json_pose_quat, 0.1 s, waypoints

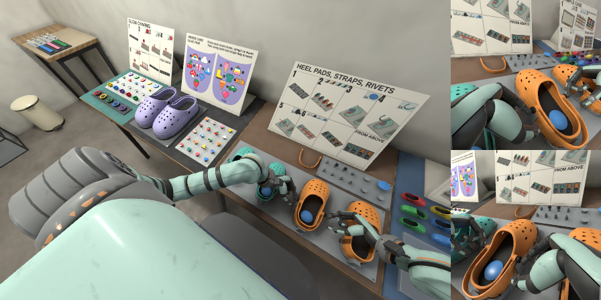R 336 -155 48, -30 74 -61, 95 15 -29, 12, tips 12 22 105, 12 56 105, 6 37 62. L 336 -32 48, -32 -74 -59, -94 17 29, 11, tips 13 -23 104, 13 -56 106, 6 -37 62. Base. Camera 92 42 594, 43 35 -83, 57 -82 -5
{"right": {"position": [0.336, -0.155, 0.048], "rotation": [0.407, -0.628, -0.639, -0.176], "gripper": 0.012, "thumb": [0.012, 0.022, 0.105], "index": [0.012, 0.056, 0.105], "middle": [0.006, 0.037, 0.062]}, "left": {"position": [0.336, -0.032, 0.048], "rotation": [0.417, 0.621, -0.640, 0.175], "gripper": 0.011, "thumb": [0.013, -0.023, 0.104], "index": [0.013, -0.056, 0.106], "middle": [0.006, -0.037, 0.062]}, "base": [0.000, 0.000, 0.000]}

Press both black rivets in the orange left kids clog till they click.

{"right": {"position": [0.336, -0.150, 0.048], "rotation": [0.409, -0.628, -0.639, -0.175], "gripper": 0.013, "thumb": [0.013, 0.022, 0.105]}, "left": {"position": [0.337, -0.037, 0.048], "rotation": [0.416, 0.623, -0.638, 0.177], "index": [0.013, -0.055, 0.106]}}
